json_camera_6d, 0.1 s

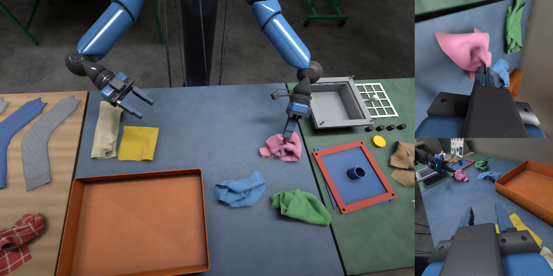R -206 -98 609, 79 57 22, -48 80 -37, 50. L 302 -13 703, -18 92 35, -25 30 -92, 4. Base. Camera 704, 6 -39 -92
{"right": {"position": [-0.206, -0.098, 0.609], "rotation": [0.383, -0.187, -0.905, -0.477, 0.798, -0.367], "gripper": 0.050}, "left": {"position": [0.302, -0.013, 0.703], "rotation": [0.950, 0.254, -0.180, -0.254, 0.302, -0.919], "gripper": 0.004}, "base": [0.000, 0.000, 0.000]}

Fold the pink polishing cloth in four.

{"right": {"position": [-0.206, -0.098, 0.609], "rotation": [0.385, -0.185, -0.904, -0.478, 0.798, -0.367], "gripper": 0.050}, "left": {"position": [0.291, -0.021, 0.671], "rotation": [0.902, 0.310, -0.300, -0.395, 0.313, -0.863], "gripper": 0.006}, "base": [0.000, 0.000, 0.000]}
